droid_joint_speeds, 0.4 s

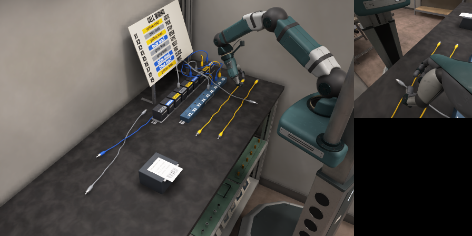R joints 4 59 72 88 -112, 514 -66 112, -36 -54 -76, -56 78 -28, 16, tips 17 25 106, 17 69 108, 6 43 74. Torso joints 730. Base. Camera -352 1096 1027, 59 -50 -63, -64 -77 0

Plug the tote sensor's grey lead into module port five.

[0.03, 0.37, -0.15, 0.14, -0.66, 0.82, 0.000, 0.000, 0.000, 0.000, 0.000, 0.000, 0.000, 0.000, 0.000, 0.000, 0.000, 0.000, 0.000]
